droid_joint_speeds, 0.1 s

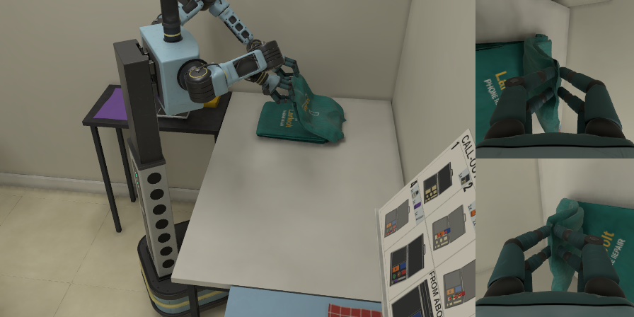R joints 99 -7 -124 90 -123 93 136, 522 -27 204, 70 -45 -56, -47 30 -83, 0, tips 18 -11 129, 19 5 128, -19 9 129, -19 -8 129. L joints 112 34 -148 97 -26 -15 -37, 630 142 204, 70 -45 -56, 47 -30 83, 1, tips 18 11 129, 19 -6 127, -19 -7 128, -19 10 130. Torso joints 784. Base. Camera -339 -1612 1270, 29 74 -61, 93 -38 -3

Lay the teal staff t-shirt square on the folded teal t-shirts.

[-0.03, -0.02, 0.01, 0.04, -0.01, -0.01, 0.04, 1.00, 0.000, 0.000, 0.000, 0.000, 0.000, 0.000, 0.000, 0.000, 0.000, 0.000, 0.000, 0.000, -0.04, 0.12, 0.08, 0.07, 0.29, 0.03, -0.43, 1.00, 0.000, 0.000, 0.000, 0.000, 0.000, 0.000, 0.000, 0.000, 0.000, 0.000, 0.000, 0.000, -0.008, 0.000, 0.000, 0.00]
